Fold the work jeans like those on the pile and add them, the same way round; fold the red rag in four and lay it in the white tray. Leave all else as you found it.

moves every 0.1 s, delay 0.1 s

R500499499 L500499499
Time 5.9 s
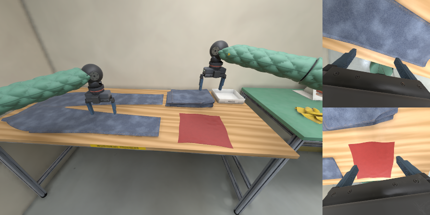C532 R576576422500600500600500504110e658537326 L424597389500600500600500504110e330558305 E498531

E510501
E535502
E568504
E597505
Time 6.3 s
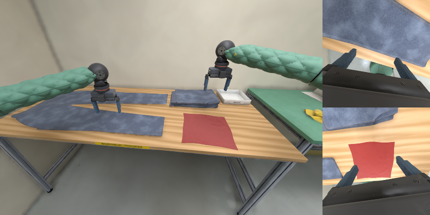C532 R588576417500600500600500498110e664537316 L434597394500600500600500498110e336558316 E501531

E608506
L500498499 E598505
E568504
hold
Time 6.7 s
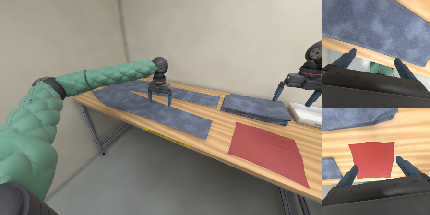C534 R657576366500600500590500457110e685536243 L507596407500600500590500457110e386557376 E525533

hold
hold
hold
hold
hold
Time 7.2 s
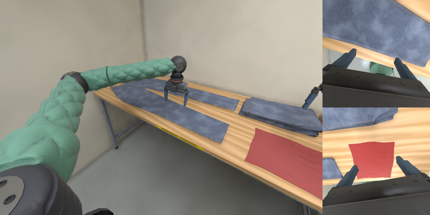C534 R668576352500600500586500450110e686536227 L522596406500600500586500450110e399557386 E530533

R504504497503500498500
R511510495506500497500
R520520491510500495500
R525525489513500493500
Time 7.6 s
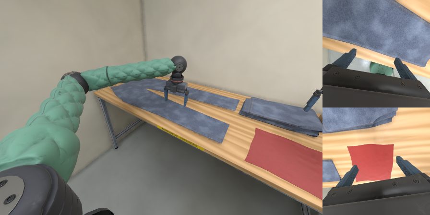C534 R671579351503600505586500450110e687538224 L522596406500600500586500450110e399557386 E530533

R529530487515500491500
R531532487516500491500
R531531488516500491500
R531532487516500491500e503521463
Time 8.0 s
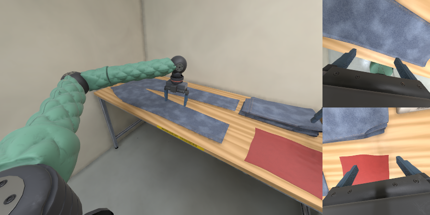C534 R683592347515596525587500450110e690545209 L522596406500600500586500450110e398557386 E530533

R530532488516500490500e501517466
R531531487516500490500
R529530488516500491500
R527526488515500492500
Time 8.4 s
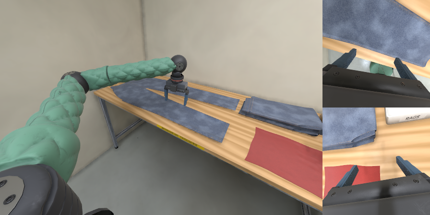C534 R696604342527585545586500450110e690552192 L522595406500600500586500450110e399557386 E530533

R521522490512500493500
R514514493508500495500
R506506497
R501501499502500499500
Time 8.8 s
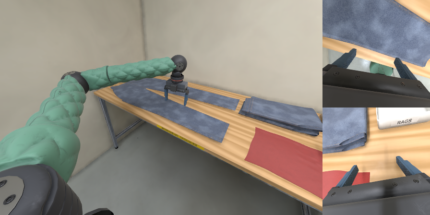C534 R704613339533575557586500450110e689558182 L522595407500600500586500450110e399557386 E530533

R499498500
R499498499500500500500
hold
hold
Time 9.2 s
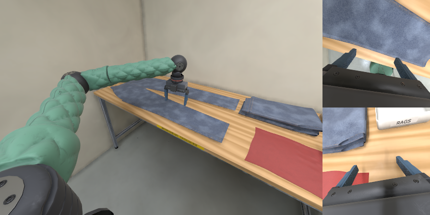C534 R705613339534574558587500450110e689558180 L523595407500600500586500450110e399557386 E530533

hold
hold
R498497500
R497496500
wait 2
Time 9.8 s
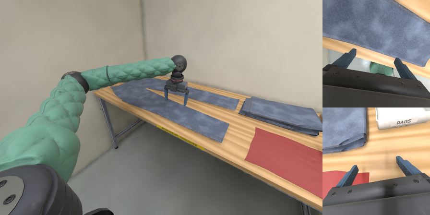C534 R704612339534574558587500450110e689558181 L523595407500600500586500450110e399557386 E530533

hold
R499497500 L499498499
R499493500e501496507 L499494499e504497502
R499486500e501488507 L499486500e504489502
R499478499e501480507 L498478500e504481502
R499472499e501476507 L498474499e504477502
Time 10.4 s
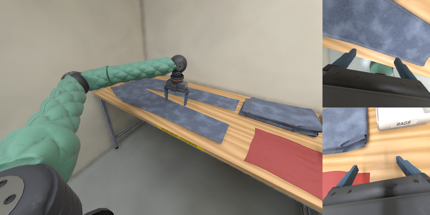C534 R704613339533574558587500450110e689558180 L523595406500600500586500450110e399557386 E530533

R499467499e501475507 L498469499e505475502
R499467500e501475507 L499468500e506475502
R499475500e501480507 L499476500e505480503
R498478500e501481507 L499479500e505482502
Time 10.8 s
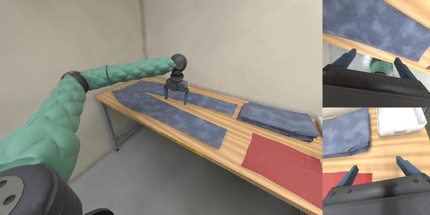C534 R704611339534574558587500450110e689558180 L522593407500600500586500450110e399556386 E530533

R498478500e501480507 L499478500e505482502
R498478500e501482507 L499479499e504483502
R499479499e501483507 L498480499e505484502
R499481499e501482507 L498481499e505484502
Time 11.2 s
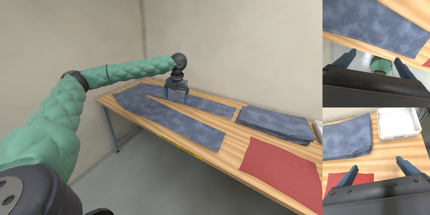C534 R704610339534574558587500450110e689557180 L522593406500600500586500450110e399556386 E530533

R499479499e501481507 L499481499e505483502
R499480500e501483508 L499482499e504483502
R499483500e501484508 L499483500e504484502
R498488500e501485508 L498488500e504487502
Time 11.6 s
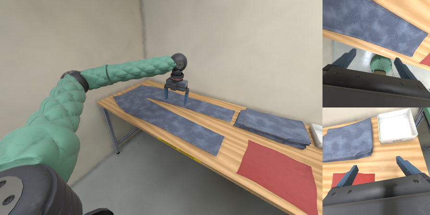C534 R704610339534574558587500450110e689557180 L522593406500600500586500450110e399556386 E530533

hold
hold
hold
hold
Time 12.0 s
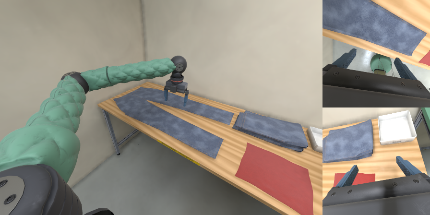C534 R704613339533574558587500450110e689558180 L522596406500600500586500450110e398557386 E530533

R499497499
B501501499
B504507497
B509516494
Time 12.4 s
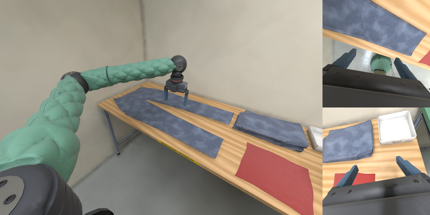C534 R704613339533574558587500450110e689558180 L522596406500600500586500450110e398557386 E530533

B514526491
B519535487
B524543483
B529550481
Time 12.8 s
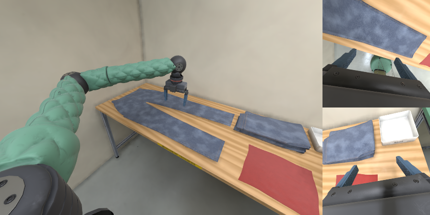C534 R703613340533574558587500450110e688558182 L522596407500600500586500450110e397558387 E530533

B532556479
B534559477
B535562476
L499498499 B535562477
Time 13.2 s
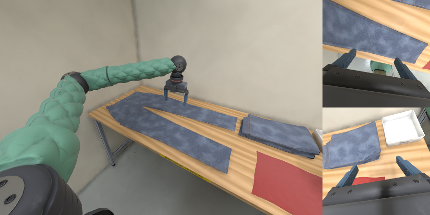C534 R704613339534574558587500450110e687558182 L522596407500600500586500450110e398557390 E530533

B535561477
B534559477
B531554480
B528549482
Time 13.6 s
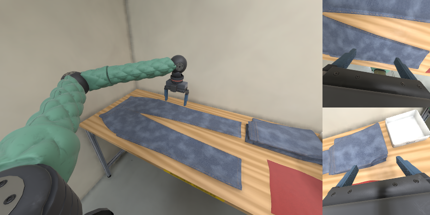C534 R704612338534574558587500450110e690558180 L523596406500600500586500450110e399557386 E530533

B523541484
B519533487
B513524491
B508514495
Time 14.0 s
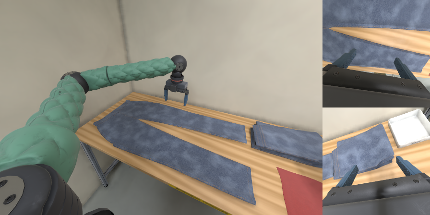C534 R704612338534574558587500450110e690558179 L522596406500600500586500450110e399557385 E530533

hold
hold
hold
hold
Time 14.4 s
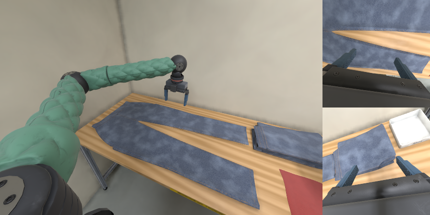C534 R704612338534574558587500450110e689558179 L522595406500600500586500450110e398557386 E530533

hold
hold
hold
hold
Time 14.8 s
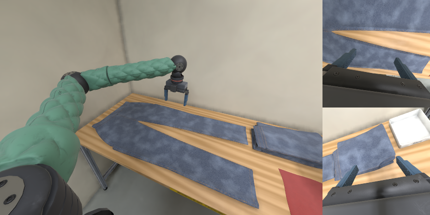C534 R704613339533574558587500450110e689558180 L522596406500600500586500450110e398557386 E530533

hold
E494505
E478519
E461534
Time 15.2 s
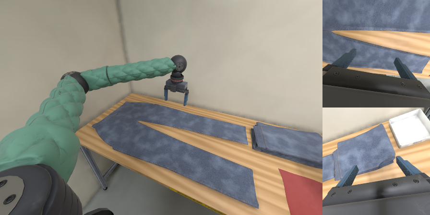C534 R704612339533574558587500450110e689558181 L522595406500600500587500450110e398557386 E530533

E457539
E469528
hold
hold
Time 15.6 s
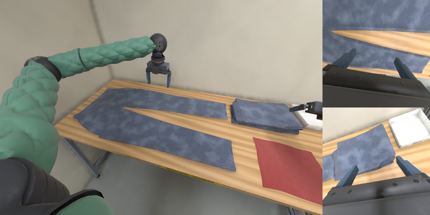C542 R685610369524574562593500464110e694555210 L495593408500600500593500463110e376554369 E521541

hold
hold
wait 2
R493498503499500500496 L493499503500500500496
R487498507498500500491 L488500507500499500491
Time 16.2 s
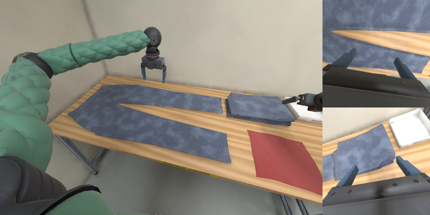C543 R682609373523574563594500466110e695555214 L491592408500600500594500465110e373554367 E520542

R480499512498499501500 L480501512500498500500
R476499515497499501495 L475501516500498500496
R469499519495499501500 L468501521500498500500
R464499523494499501495 L464503524500497500495
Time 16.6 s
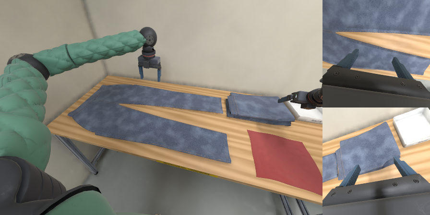C543 R676610377522577561594500466096e694555221 L485593413500600500595500467097e369555364 E520542

R460501526494499502500e492496552 L458505528500496500500e485502490
R458502528493499502496e489495555 L455507530500496500496e486502489
R456501530493499502500e486496559 L452509533501496500500e487503489
R456502531492499502495e484498559 L452512533501496500495e488504491
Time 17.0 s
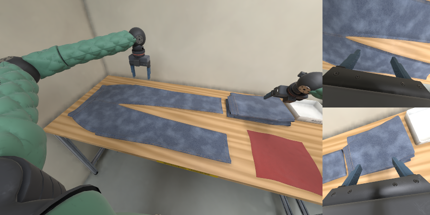C543 R661611388519582554595499468087e692553239 L469595424500600499596500472088e361555359 E520542

R460502530492499503500e482499557 L453511533501496500500
R461503529492498503496e480499555 L453512533500496500496
R464504528493498503500 L455514532500496500500
R466506527493499502495 L456516531501496500495
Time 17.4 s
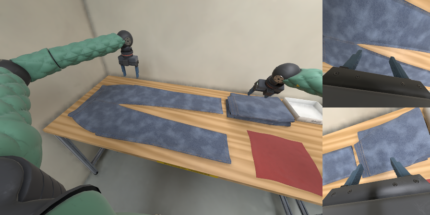C543 R644613400515588545595499470078e686552259 L450601438500600499597500477079e356556353 E520542

R469504527493499502500 L457514531501496500500
R471505526493499502496 L458516530501496501496
R473506525493499503500 L458517531501496501500
R475506525493499503495 L460517530501496500495e507505506
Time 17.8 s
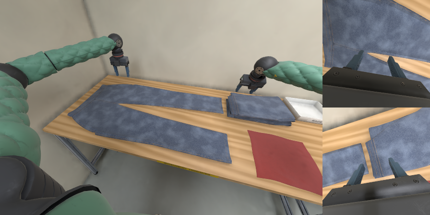C543 R631615412512593535596499471069e677552277 L432608452500600499599500483070e354559351 E520542

R477507524492498502500 L460518530501496500500e510505509
R479508524492498502496 L460518531501496500496e514506513
R482508523493499502500 L461519530500496501500e517509514
R483509524493499503500 L460520530501496501500e519509517
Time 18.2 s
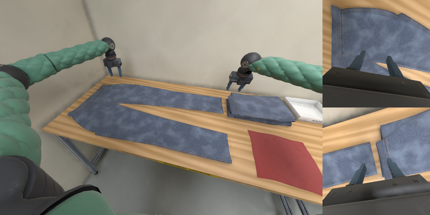C543 R621618422508597525596499473060e668553292 L415616464501600499599499489061e355560352 E520542

R486511522493499502500 L462522529501496501500e521511517
R488514522493499502500 L462524529501496500500e524512519
R489521521493500502500 L466526528501497500500
R491530519493500502500 L466528527501497501500
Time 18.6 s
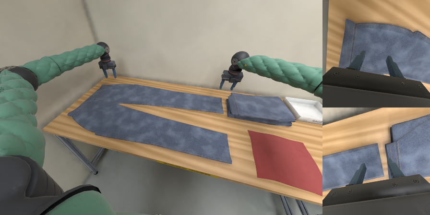C543 R614624433504599513597500475060e654557307 L397628478501600499600499495061e362564357 E520542

R492534517494500502500 L470529525501497501500
R495531515495500501500 L474526522
R496527512496500501500 L479521517501498500500
R497522509496500501500 L483517513501498501500
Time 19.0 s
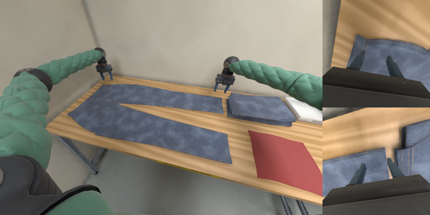C543 R612637440501600505597500475060e645563314 L386639488500600499600500498061e369568361 E520542

R499517506 L488512509
R500511504499500500500 L492508507501499501500
R501505501
R500501499 L499499499
